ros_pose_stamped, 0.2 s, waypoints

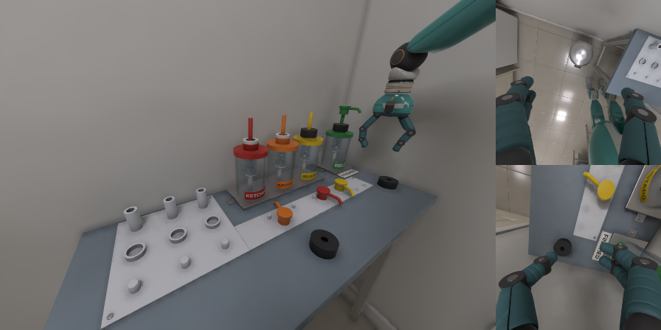R 238 -718 143, -2 1 -100, 100 8 -1, 63, tips 0 -40 145, 12 40 147, -12 40 147. L 489 290 369, 0 0 -100, 0 -100 0, 126, tips 0 75 145, 12 -74 147, -12 -74 147. Base. Head -45 24. Camera 173 -65 296, 65 -64 -41, -70 -71 0
right_pose: {position: {x: 0.2377, y: -0.7180, z: 0.1434}, orientation: {x: -0.680, y: -0.733, z: 0.001, w: 0.009}}
right_gripper: {position: 0.0630}
right_thumb: {thumb_x: 0.0000, thumb_y: -0.0405, thumb_z: 0.1450}
right_index: {index_x: 0.0115, index_y: 0.0397, index_z: 0.1466}
right_middle: {middle_x: -0.0115, middle_y: 0.0395, middle_z: 0.1466}
left_pose: {position: {x: 0.4894, y: 0.2899, z: 0.3694}, orientation: {x: -1.000, y: 0.000, z: 0.000, w: 0.000}}
left_gripper: {position: 0.1261}
left_thumb: {thumb_x: 0.0000, thumb_y: 0.0751, thumb_z: 0.1454}
left_index: {index_x: 0.0115, index_y: -0.0741, index_z: 0.1465}
left_middle: {middle_x: -0.0115, middle_y: -0.0741, middle_z: 0.1465}
base: {forward: 0.0000, left: 0.0000, turn_left: 0.000}
head: {pan: -0.779, tilt: 0.418}

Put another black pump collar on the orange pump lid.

right_pose: {position: {x: 0.2087, y: -0.7406, z: 0.1033}, orientation: {x: -0.677, y: -0.736, z: 0.002, w: 0.005}}
right_gripper: {position: 0.0632}
right_thumb: {thumb_x: 0.0000, thumb_y: -0.0408, thumb_z: 0.1451}
right_index: {index_x: 0.0115, index_y: 0.0400, index_z: 0.1467}
right_middle: {middle_x: -0.0115, middle_y: 0.0399, middle_z: 0.1467}
left_pose: {position: {x: 0.4896, y: 0.2899, z: 0.3692}, orientation: {x: -1.000, y: 0.000, z: 0.000, w: 0.001}}
base: {forward: 0.0000, left: -0.0001, turn_left: 0.000}
head: {pan: -0.777, tilt: 0.419}
